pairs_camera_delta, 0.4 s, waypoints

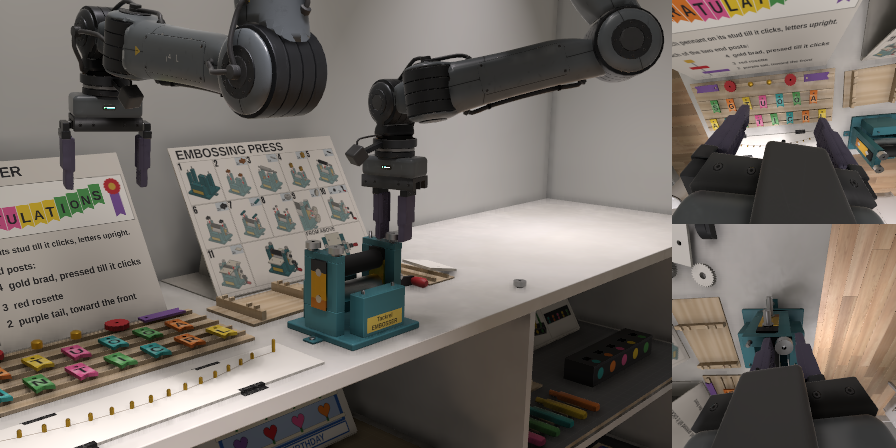R 93 13 1245, 0 98 20, 82 11 -56, 32. L -337 -67 1129, -8 96 27, 88 -6 46, 94. Base. Camera 413, 1 -98 -20

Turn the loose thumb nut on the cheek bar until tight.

R: position x=+0 y=-1 z=+0 rotation rx=+0.1 ry=-49.9 rz=-9.8 | L: position x=+0 y=+0 z=+0 | base forward=+0 left=+0 turn_left=+0.0
